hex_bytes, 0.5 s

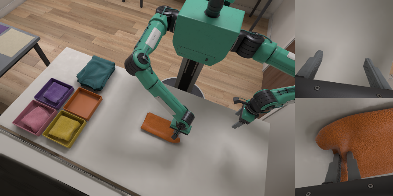R 221 1030 358, -4 100 1, -91 -4 41, 12. L 507 846 367, -13 99 -4, 48 9 87, 79. Base. Camera 1049, 3 86 50, 100 -4 0

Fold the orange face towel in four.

7FA8017A27AF7FF7FFECC800800800800800800470800800800
